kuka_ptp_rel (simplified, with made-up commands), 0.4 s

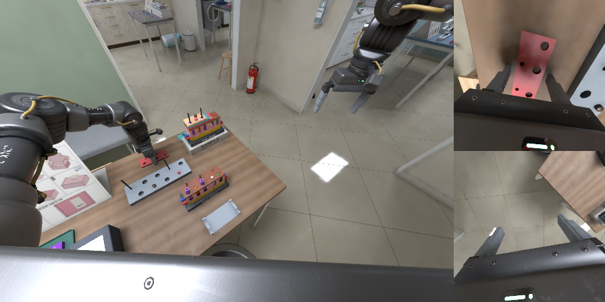R joints 126 34 -121 87 -84 30 136, 560 -337 1155, 0 0 -100, 0 100 0, 110. L joints 88 37 -125 70 -55 10 -110, 578 408 814, 0 0 -100, -83 -56 0, 72. Torso joints 770. Base. Camera 126 3 1460, 62 3 -78, 4 -100 0

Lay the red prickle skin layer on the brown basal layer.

R: PTP_REL {A1 0.03, A2 0.04, A3 0.02, A4 0.08, A5 -0.01, A6 -0.01, A7 0.05}
L: GRIP(41.8)
